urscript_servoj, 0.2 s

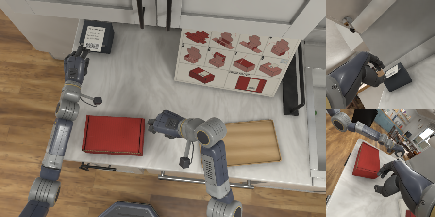R joints 36 64 -40 83 83 -96 -38, 524 -143 1066, 4 14 -99, 29 95 14, 29, tips 15 25 124, 24 69 125, 6 69 125, -10 40 66, -22 39 59. L joints 8 46 -18 58 -23 -13 36, 802 182 1030, 81 0 -58, -58 0 -81, 20, tips 15 -29 124, 23 -64 126, 6 -64 125, -10 -40 66, -21 -39 60. Torso joints 579. Base. Camera 320 -167 1990, 30 3 -95, 11 -99 1
servoj([0.6198, 1.1225, -0.6995, 1.4506, 1.4524, -1.6810, -0.6697]) # right
rq_move(177) # right
set_thumb([0.015, 0.025, 0.124]) # right
set_index([0.024, 0.069, 0.125]) # right
set_middle([0.006, 0.069, 0.125]) # right
set_ring([-0.010, 0.040, 0.066]) # right
set_little([-0.022, 0.039, 0.059]) # right
servoj([0.1363, 0.7976, -0.3203, 1.0197, -0.4087, -0.2283, 0.6241]) # left
rq_move(202) # left
set_thumb([0.015, -0.029, 0.124]) # left
set_index([0.023, -0.064, 0.126]) # left
set_middle([0.006, -0.064, 0.125]) # left
set_ring([-0.010, -0.040, 0.066]) # left
set_little([-0.021, -0.039, 0.060]) # left
set_torso([0.579])
set_base([0.000, 0.000, 0.0000])

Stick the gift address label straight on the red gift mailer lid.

rq_move(176) # right
set_little([-0.021, 0.039, 0.059]) # right
servoj([0.0318, 0.7934, -0.1275, 0.9106, -0.5794, -0.1163, 0.6631]) # left
set_index([0.023, -0.065, 0.125]) # left
set_middle([0.006, -0.063, 0.125]) # left
set_ring([-0.010, -0.041, 0.066]) # left
set_little([-0.021, -0.039, 0.059]) # left
set_base([0.000, 0.000, -0.0001])
